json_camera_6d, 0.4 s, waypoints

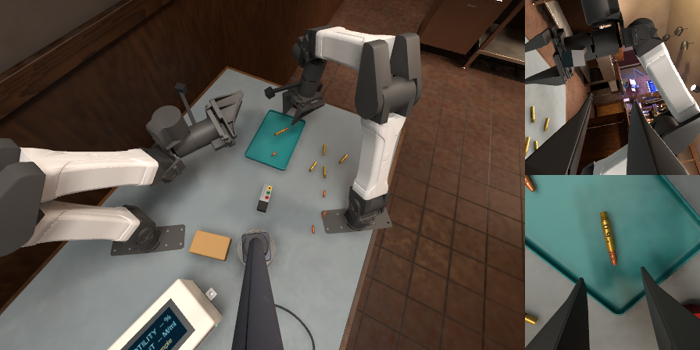R 90 -196 735, -11 51 85, -52 -76 39, 50. L -61 -193 542, 86 -47 21, 17 -11 -98, 36. Camera 626, 0 -47 -88
{"right": {"position": [0.090, -0.196, 0.735], "rotation": [-0.848, 0.401, -0.348, -0.520, -0.759, 0.392], "gripper": 0.050}, "left": {"position": [-0.061, -0.193, 0.542], "rotation": [-0.483, -0.875, 0.012, 0.174, -0.110, -0.979], "gripper": 0.036}}

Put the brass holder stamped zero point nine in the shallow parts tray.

{"right": {"position": [0.087, -0.226, 0.695], "rotation": [-0.846, 0.408, -0.343, -0.521, -0.768, 0.373], "gripper": 0.050}, "left": {"position": [-0.061, -0.193, 0.542], "rotation": [-0.487, -0.873, 0.005, 0.173, -0.103, -0.980], "gripper": 0.036}}
